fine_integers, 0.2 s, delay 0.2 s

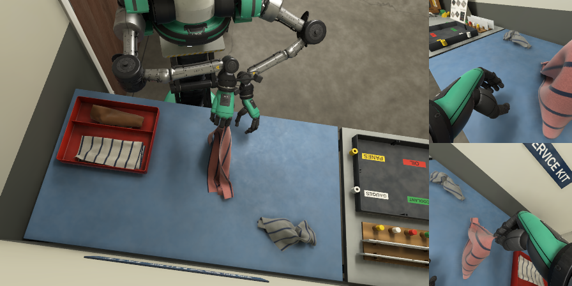R 471 45 1108, 14 -4 -99, 94 -30 15, 0, tips 15 45 124, 22 52 126, 4 49 125, -13 47 122, -27 49 109. L 416 159 903, 40 -42 -82, -74 -68 -1, 39, tips 15 -20 124, 21 -74 125, 4 -74 125, -13 -75 121, -28 -76 109. Base. Camera 896 -146 2083, -34 13 -93, 19 98 7
47147,4457,110806,24434,17782,1330,0,1465,4488,12390,2239,5186,12612,418,4880,12493,-1299,4744,12200,-2726,4906,10925,41594,15935,90286,25538,-11241,8152,3900,1484,-1978,12432,2105,-7358,12548,421,-7396,12533,-1294,-7474,12116,-2789,-7625,10945,0,0,0

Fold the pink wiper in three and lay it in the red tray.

47171,4462,110826,24413,17832,1309,0,1721,6411,11564,1997,3856,12067,456,4434,12263,-1299,4738,12200,-2717,4903,10926,41628,15920,90294,25540,-11242,8153,3892,1504,-2009,12435,2101,-7330,12545,400,-7369,12528,-1288,-7403,12116,-2780,-7606,10944,-6,0,3
